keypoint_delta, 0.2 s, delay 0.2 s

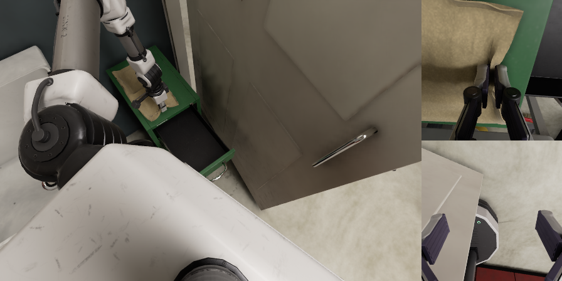R 503 658 202, 0 100 0, 80 0 -60, 96. L -213 785 479, -1 100 1, 63 2 -78, 6. Camera 1421, 0 92 38, 100 0 0

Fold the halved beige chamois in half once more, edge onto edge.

R500500500500500500500500500 L494453516494500491489499498
